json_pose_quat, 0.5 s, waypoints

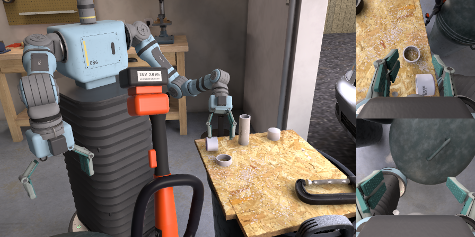R 521 -387 926, 0 0 -100, 0 -100 0, 120. L 525 196 835, 45 -51 -73, -69 -72 8, 70. Camera 1132 -566 1333, -68 62 -41, 69 72 -4
{"right": {"position": [0.521, -0.387, 0.926], "rotation": [0.001, 1.000, 0.000, 0.000], "gripper": 0.120}, "left": {"position": [0.525, 0.196, 0.835], "rotation": [0.171, 0.869, -0.330, 0.326], "gripper": 0.070}}

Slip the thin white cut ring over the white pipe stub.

{"right": {"rotation": [0.000, 1.000, 0.000, 0.000]}, "left": {"position": [0.559, 0.174, 0.793], "rotation": [0.158, 0.840, -0.393, 0.340]}}
